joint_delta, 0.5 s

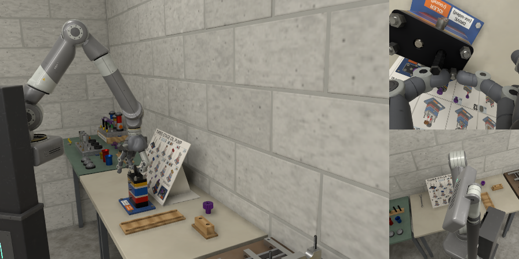R joints 53 29 -7 125 -1 30 -139, 277 -370 141, 0 0 -100, 41 91 0, 8, tips 0 -18 157, 30 95 176, 0 13 159, -30 108 170. Torso joints 868. Base. Camera -1094 -1045 645, 94 27 -21, 27 -96 -3

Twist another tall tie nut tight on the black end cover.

R500500500500501501500505t500497500i500500500m500503501r500501499 B500500500
